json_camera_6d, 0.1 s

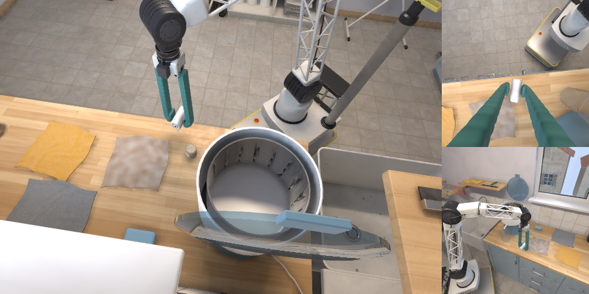R -162 -116 971, -5 47 88, 93 34 -13, 47. Camera 913, 5 -47 -88
{"arm": {"position": [-0.162, -0.116, 0.971], "rotation": [0.357, -0.814, 0.458, 0.933, 0.337, -0.128], "gripper": 0.047}}

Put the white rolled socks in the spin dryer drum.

{"arm": {"position": [-0.160, -0.129, 0.945], "rotation": [0.358, -0.814, 0.457, 0.933, 0.337, -0.129], "gripper": 0.045}}
